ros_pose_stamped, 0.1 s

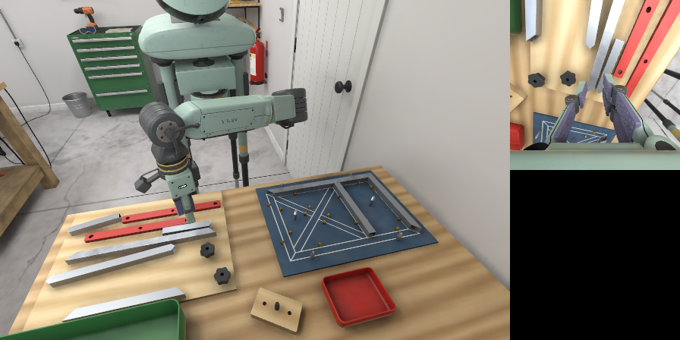R 647 -132 967, 0 1 -100, -97 -23 0, 27. Base. Camera 1090 -78 1428, -75 21 -63, 28 96 -2
pose: {position: {x: 0.6473, y: -0.1316, z: 0.9666}, orientation: {x: -0.784, y: 0.621, z: 0.002, w: 0.003}}
gripper: {position: 0.0266}
base: {forward: 0.0000, left: 0.0000, turn_left: 0.000}

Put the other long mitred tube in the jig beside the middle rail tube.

pose: {position: {x: 0.6430, y: -0.1941, z: 0.9666}, orientation: {x: -0.737, y: 0.676, z: 0.000, w: -0.001}}
